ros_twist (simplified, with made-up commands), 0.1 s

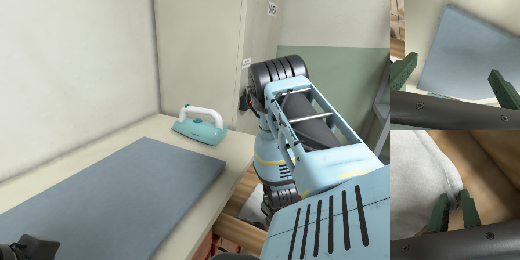R 179 -632 737, -8 -30 -95, -87 48 -8, 19. L 435 -152 982, 13 -55 -83, 98 22 1, 110. Head -59 25. Camera 169 -79 1322, 47 -78 -42, -86 -52 0

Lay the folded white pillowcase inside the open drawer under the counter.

right_twist: {linear: {x: 0.008, y: -0.003, z: 0.001}, angular: {x: 0.00, y: -0.05, z: 0.00}}
right_gripper: {position: 0.013}
left_twist: {linear: {x: 0.000, y: 0.000, z: 0.000}, angular: {x: 0.00, y: 0.00, z: 0.00}}
left_gripper: {position: 0.110}
head: {pan: 0.00, tilt: 0.00}
